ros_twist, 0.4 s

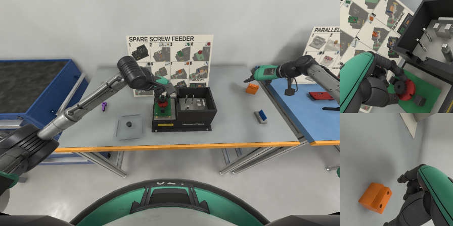R 624 -478 970, 47 -32 -82, 40 91 -12, 63, tips 15 -7 124, 15 100 126, 6 43 74, -10 40 66, -21 39 59. L 443 33 1031, 2 0 -100, -87 48 -1, 4, tips -2 -33 125, 31 -60 126, 6 -44 73, -10 -42 64, -21 -40 58. Base. Head 0 52. Camera 86 0 1414, 60 0 -80, 0 -100 0

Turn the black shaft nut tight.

right_twist: {linear: {x: 0.000, y: 0.000, z: 0.000}, angular: {x: 0.00, y: 0.00, z: 0.00}}
right_gripper: {position: 0.063}
right_thumb: {thumb_x: 0.000, thumb_y: 0.000, thumb_z: 0.000}
right_index: {index_x: 0.000, index_y: 0.000, index_z: 0.000}
right_middle: {middle_x: 0.000, middle_y: 0.000, middle_z: 0.000}
right_ring: {ring_x: 0.000, ring_y: 0.000, ring_z: 0.000}
right_little: {little_x: 0.000, little_y: 0.000, little_z: 0.000}
left_twist: {linear: {x: 0.000, y: 0.000, z: 0.000}, angular: {x: 0.00, y: 0.00, z: 0.00}}
left_gripper: {position: 0.017}
left_thumb: {thumb_x: 0.041, thumb_y: 0.011, thumb_z: -0.001}
left_index: {index_x: -0.039, index_y: -0.010, index_z: -0.001}
left_middle: {middle_x: 0.000, middle_y: 0.000, middle_z: 0.000}
left_ring: {ring_x: 0.000, ring_y: 0.000, ring_z: 0.000}
left_little: {little_x: 0.000, little_y: 0.000, little_z: 0.000}
cmd_vel: {linear: {x: 0.000, y: 0.000}, angular: {z: 0.000}}
head: {pan: 0.00, tilt: 0.00}
